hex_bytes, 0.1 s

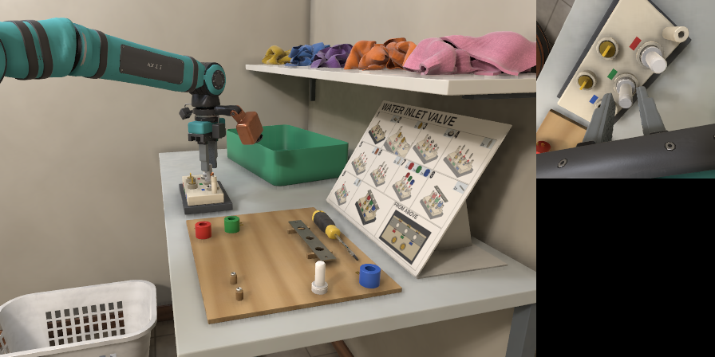R -159 278 1078, 0 100 0, 42 0 91, 28. Camera 376, 0 28 96, 100 1 0

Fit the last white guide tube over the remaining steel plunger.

7747887B37F68027D6BF4
